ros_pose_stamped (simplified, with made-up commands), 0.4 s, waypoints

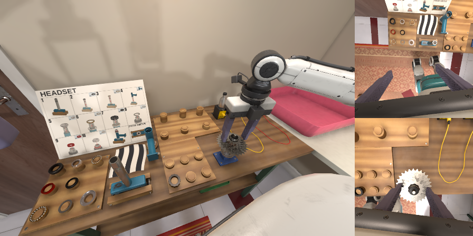R 316 -371 129, 0 -1 -100, -36 -93 1, 73. L 304 154 385, 0 0 -100, 0 -100 0, 128. Base. Camera 146 -39 475, 68 -35 -64, -46 -89 0
right_pose: {position: {x: 0.3159, y: -0.3714, z: 0.1287}, orientation: {x: 0.984, y: -0.181, z: 0.001, w: 0.003}}
right_gripper: {position: 0.0726}
left_pose: {position: {x: 0.3037, y: 0.1536, z: 0.3846}, orientation: {x: 1.000, y: 0.001, z: 0.000, w: 0.001}}
left_gripper: {position: 0.1280}
base: {forward: 0.0000, left: 0.0000, turn_left: 0.000}

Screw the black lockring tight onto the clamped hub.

right_pose: {position: {x: 0.3163, y: -0.3595, z: 0.1707}, orientation: {x: 0.986, y: -0.168, z: 0.001, w: 0.003}}
right_gripper: {position: 0.0516}
left_pose: {position: {x: 0.3038, y: 0.1536, z: 0.3843}, orientation: {x: 1.000, y: 0.001, z: 0.000, w: 0.001}}
base: {forward: -0.0002, left: 0.0000, turn_left: 0.000}
